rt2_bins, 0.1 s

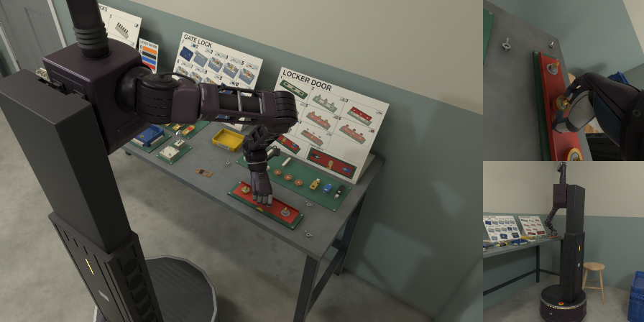R 329 -303 823, 0 0 -100, -65 -76 0, 17, tips 14 18 90, 14 60 92, 5 36 62, -8 34 55, -18 33 50. Base. Camera -409 -734 1803, 59 42 -68, 58 -81 0

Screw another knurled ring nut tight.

0 128 128 128 128 128 120 222 128 129 128 128 127 128 128 128 128 128 128 128 128 128 128 128 128 128
